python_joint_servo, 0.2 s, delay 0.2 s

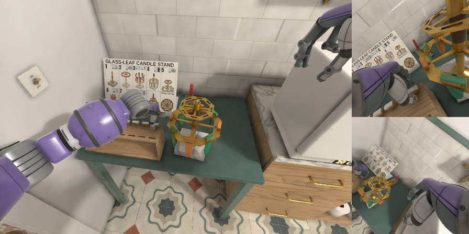R joints 89 53 -35 115 73 -103 33, 460 -221 1243, 0 0 -100, 97 25 0, 41, tips 15 19 124, 23 75 125, 7 75 126, -10 40 66. L joints 59 36 -55 89 28 -65 46, 567 169 896, 0 0 -100, -100 0 0, 27, tips 15 -25 125, 24 -68 125, 6 -67 125, -10 -41 66. Torso joints 504. Base. Camera 123 12 1400, 70 10 -71, 14 -99 0
right.servo_j([1.550, 0.921, -0.605, 2.003, 1.270, -1.799, 0.584])
right.gripper.move(0.041)
right.move_thumb(0.015, 0.019, 0.124)
right.move_index(0.023, 0.075, 0.125)
right.move_middle(0.007, 0.075, 0.126)
right.move_ring(-0.010, 0.040, 0.066)
left.servo_j([1.036, 0.627, -0.961, 1.561, 0.494, -1.141, 0.807])
left.gripper.move(0.027)
left.move_thumb(0.015, -0.025, 0.125)
left.move_index(0.024, -0.068, 0.125)
left.move_middle(0.006, -0.067, 0.125)
left.move_ring(-0.010, -0.041, 0.066)
torso.move(0.504)
base.move(0.000, 0.000, 0.000)

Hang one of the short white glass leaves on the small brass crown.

right.move_thumb(0.015, 0.018, 0.124)
right.move_middle(0.007, 0.074, 0.126)
left.servo_j([1.027, 0.622, -0.963, 1.547, 0.482, -1.124, 0.809])
left.gripper.move(0.025)
left.move_thumb(0.015, -0.028, 0.125)
left.move_index(0.024, -0.066, 0.125)
left.move_middle(0.006, -0.065, 0.125)
